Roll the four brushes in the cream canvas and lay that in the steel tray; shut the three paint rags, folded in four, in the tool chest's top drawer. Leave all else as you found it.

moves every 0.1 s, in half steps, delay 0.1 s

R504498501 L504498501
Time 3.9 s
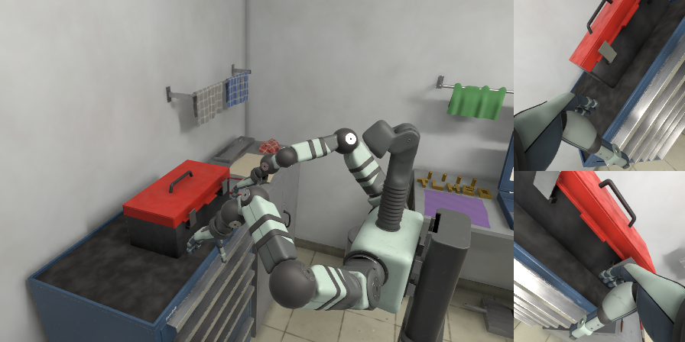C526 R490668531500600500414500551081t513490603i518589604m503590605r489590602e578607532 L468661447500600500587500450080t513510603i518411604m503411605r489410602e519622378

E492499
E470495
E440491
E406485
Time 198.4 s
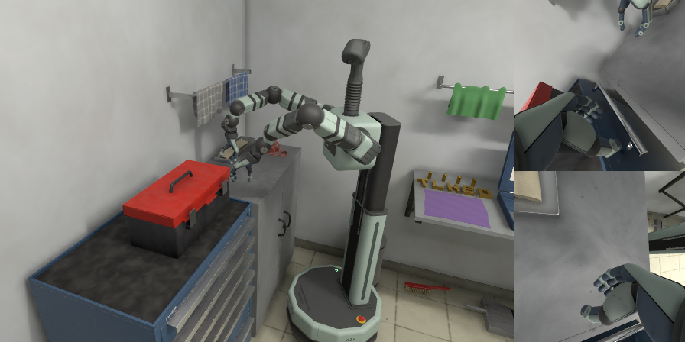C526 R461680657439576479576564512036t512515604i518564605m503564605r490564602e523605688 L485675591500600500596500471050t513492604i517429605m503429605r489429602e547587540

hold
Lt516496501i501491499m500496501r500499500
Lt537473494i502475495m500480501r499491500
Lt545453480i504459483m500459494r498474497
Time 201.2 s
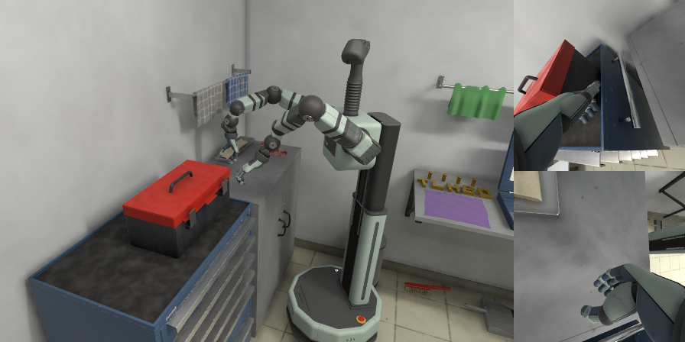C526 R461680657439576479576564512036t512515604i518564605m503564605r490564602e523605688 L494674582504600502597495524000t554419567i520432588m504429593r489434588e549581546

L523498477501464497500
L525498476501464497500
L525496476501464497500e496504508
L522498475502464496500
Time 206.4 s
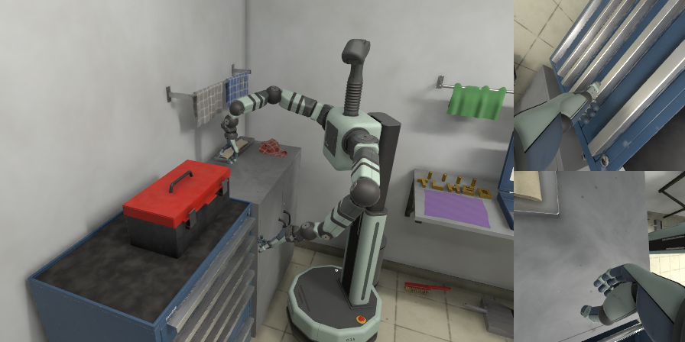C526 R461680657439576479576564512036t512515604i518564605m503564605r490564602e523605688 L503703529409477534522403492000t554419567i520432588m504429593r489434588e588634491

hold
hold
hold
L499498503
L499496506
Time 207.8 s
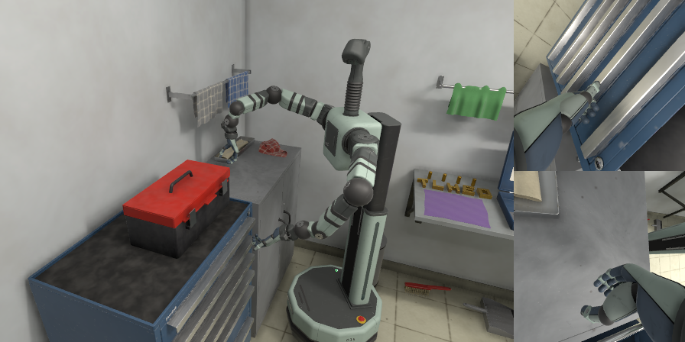C526 R461680657439576479576564512036t512515604i518564605m503564605r490564602e523605688 L497703531409476534522403492000t554419567i520432588m504429593r489434588e581634493

L473496513
L475494512
L480490509
L486486507
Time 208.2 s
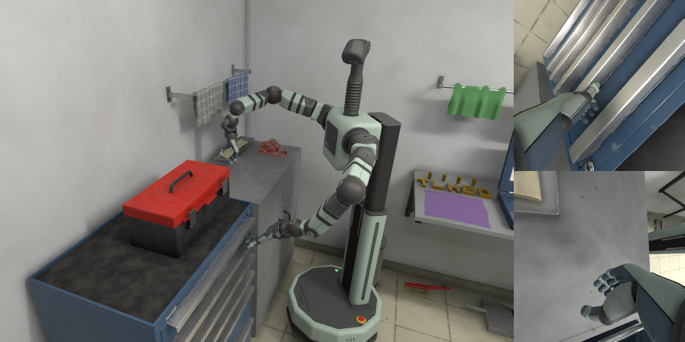C526 R461680657439576479576564512036t512515604i518564605m503564605r490564602e523605688 L491702533409476534522403492000t554419567i520432588m504429593r489434588e577634494

L494482506
L499482506
L501482502
L501480502
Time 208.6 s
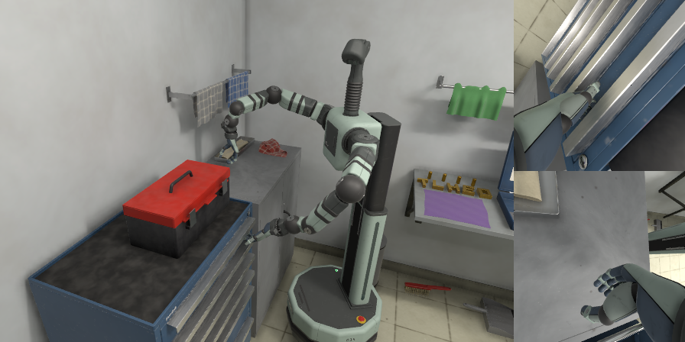C526 R461680657439576479576564512036t512515604i518564605m503564605r490564602e523605688 L489698534409476534522403492000t554419567i520432588m504429593r489434588e577632494

L503484501
L503488501
hold
hold
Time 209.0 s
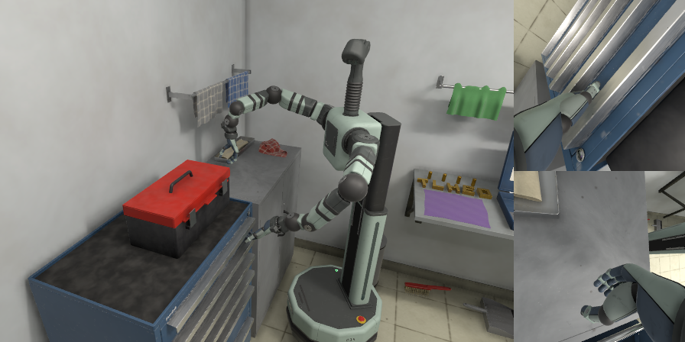C526 R461680657439576479576564512036t512515604i518564605m503564605r490564602e523605688 L489696534409476534522403492000t554419567i520432588m504429593r489433588e578631493

Lr500501500
Lr500502501
Li499501500
Li499502500
L507496500
L511496498i500502500r500502499
L513496498
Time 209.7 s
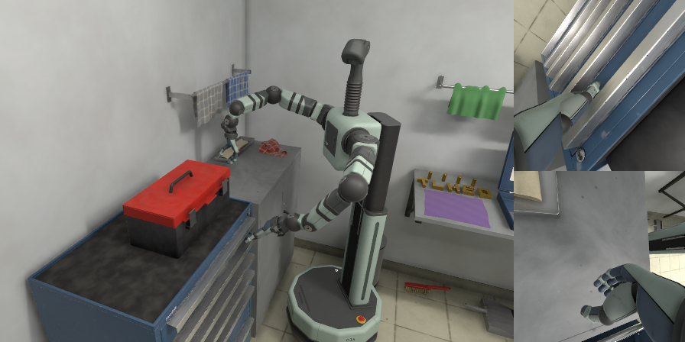C526 R461680657439576479576564512036t512515604i518564605m503564605r490564602e523605688 L490696534409476534522403492000t554419567i519432588m504429593r489433590e579631493

L517496496500500500500r500503499
L520496494
L523498494
L524498493i500504499
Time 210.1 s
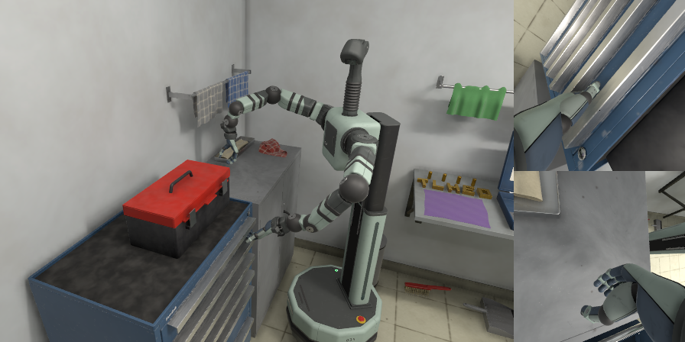C526 R460680657439576479576564512036t512515604i518564605m503564605r490564602e523605689 L491696534409475534524403491000t554419567i519431589m504429593r489432589e580631493

L524498493i500504498r501505499
L524498493i500505498r501506498
hold
Li500505498
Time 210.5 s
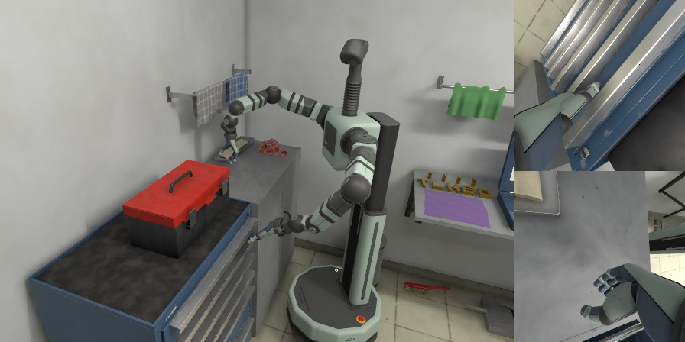C526 R460680657439576479576564512036t512515604i518564605m503564605r490564602e523605689 L493696533409474534524403491000t554419567i519432588m504429593r489433589e582631492

hold
Lr500505499
Li500503499
hold
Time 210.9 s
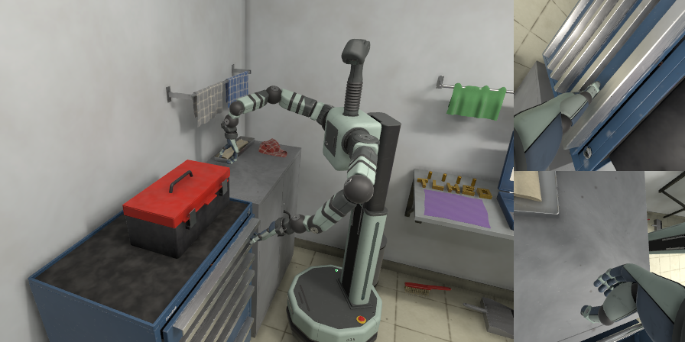C526 R461680657439576479576564512036t512515604i518564605m503564605r490564602e523605688 L494696532409475534523403491000t554419567i519433587m504429593r489435588e583631492

L506494501r500503500
L511494498r500502500
L518496495i500501500
L526496492
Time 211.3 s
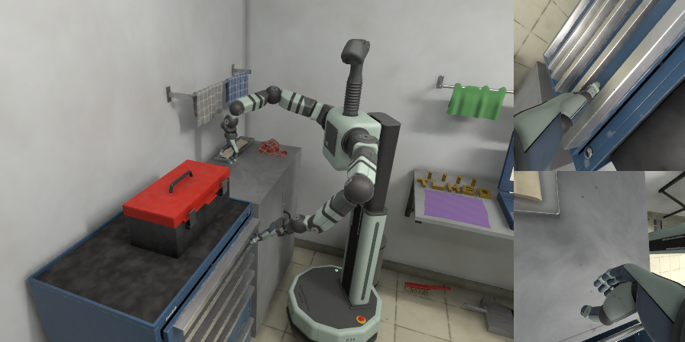C526 R460680657439576479576564512036t512515604i518564605m503564605r490564602e523605688 L495697532409476534523403492000t554419567i519434587m504429593r489435588e584631491

L535496488i500501500r500502500
L542496486
L548496485i500501500r500502500
L549496484
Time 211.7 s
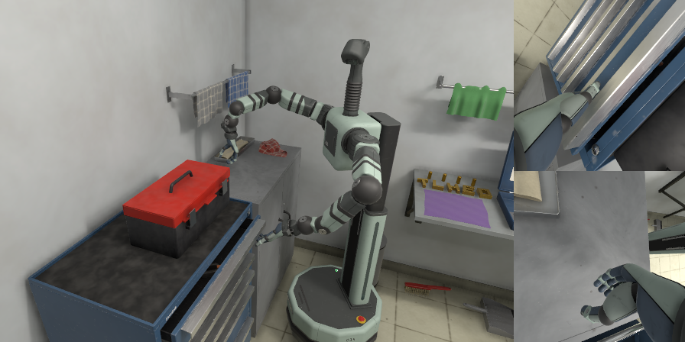C526 R461680657439576479576564512036t512515604i518564605m503564605r490564602e523605688 L501696529409476534523403492000t554419567i519433588m504429593r489435589e589631490

L551496483r500502500
L551496483
R504498502 L551498483r500502499
L551496483
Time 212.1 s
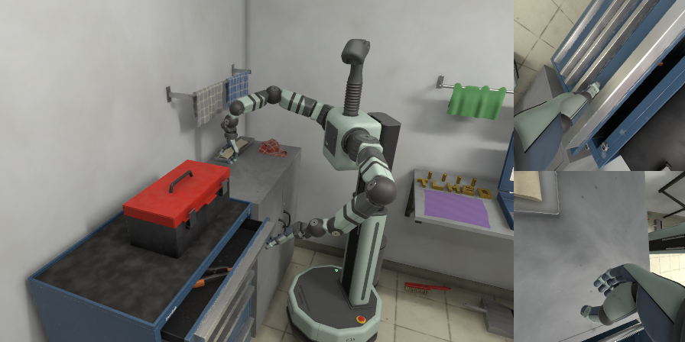C526 R461680657439576479576564512036t512515604i518564605m503564605r490564602e523605688 L513696525409476534523403492000t554419567i520432588m504429593r489434589e603631488

L551496483
L552498484
L552496484
L551496483
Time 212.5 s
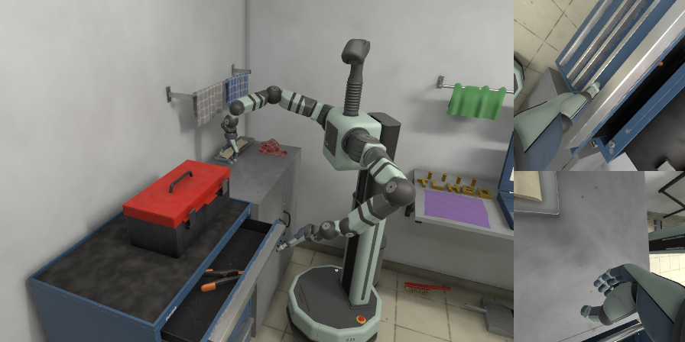C526 R461680657439576480576564512036t512515604i518564605m503564605r490564602e523605688 L523696521409476534523403492000t554419567i520432588m504429593r489434589e619633490

L551496483
L549496484
L549496484
L549496484
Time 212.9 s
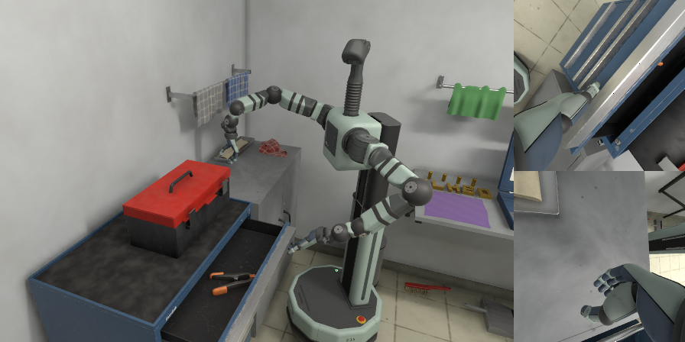C526 R461680657439576480576564512036t512515604i518564605m503564605r490564602e523605688 L531696518409476534523403492000t554419567i520432588m504429593r489434589e630633493

L549498484
L546498486r500503500
L540496488
L534496489
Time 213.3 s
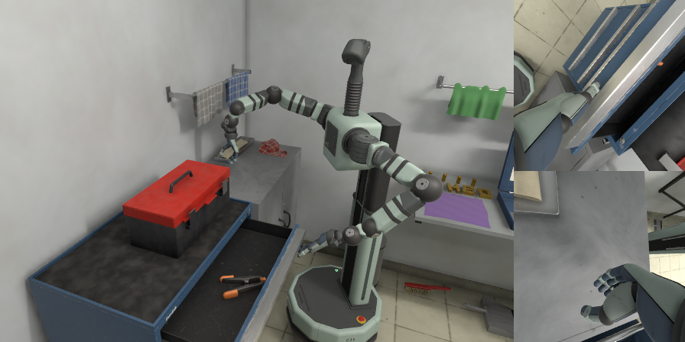C526 R461680657439576480576564512036t512515604i518564605m503564605r490564602e523605688 L541696514409476534523403492000t554419567i520432588m504429593r489434589e641631497

L529496493
L527496494
L524498493
L519496497
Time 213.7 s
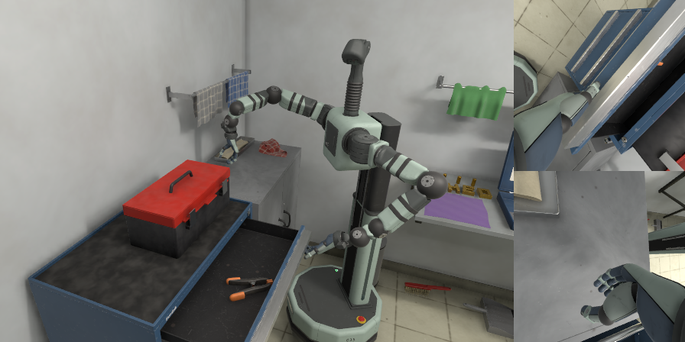C526 R461680657439576480576564512036t512515604i518564605m503564605r490564602e523605688 L546696512409476534523403492000t554419567i520432588m504429593r489434589e644630499

L513496498i499502500
hold
hold
hold
L504502502
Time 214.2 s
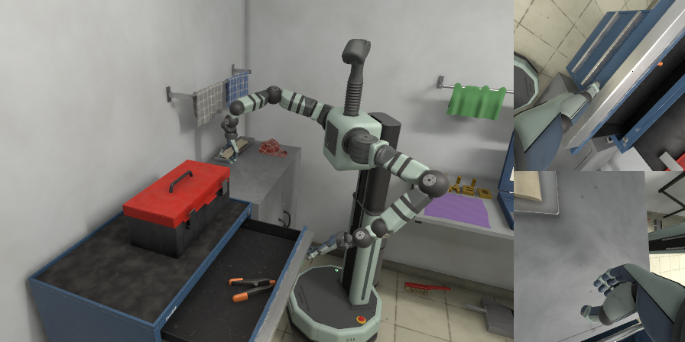C526 R461680657439576480576564512036t512515604i518564605m503564605r490564602e523605688 L547697511409476534523403492000t554419567i519432588m504429593r489434589e645630499

L502506503
L502512503i500502500
L502518503
L502520503i501499500r500499500
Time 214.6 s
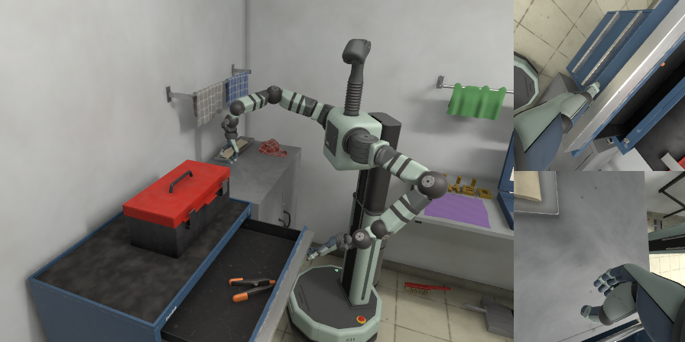C526 R461679657439576479576564512036t512515604i518564605m503564605r490564602e523605688 L547699511409476534523403492000t554419567i519434588m504429593r489436589e644631499

L504518502r500498500
L514514500
L525508498i500499500
L535502495
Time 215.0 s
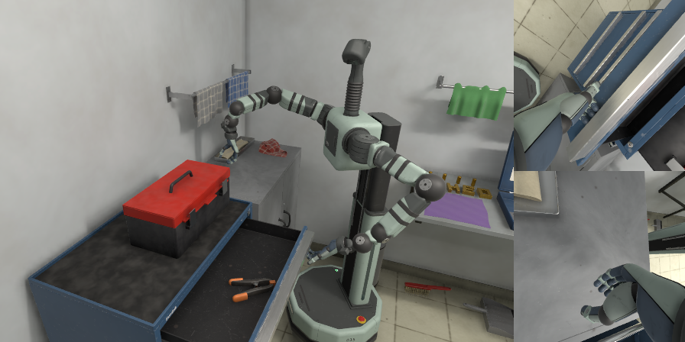C526 R461680657439576480576564512036t512515604i518564605m503564605r490564602e523605688 L549702511409476534522403492000t554419567i520433588m504429593r489435589e643632498

L542498494
L540490495
L536482500499500498500
L532468508498500497500
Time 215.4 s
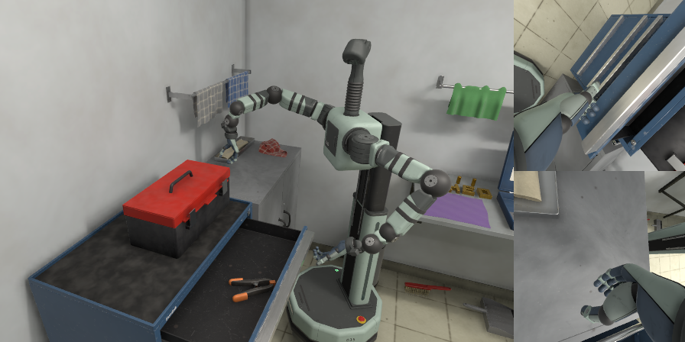C526 R461679657439576480576564512036t512515604i518564605m503564605r490564602e523605688 L558701510409477534521403492000t554419567i519433588m504429593r489435589e648628502

L526454514498500497500
L524446518498500494500
L519442521498500494500
L507442524498500497500
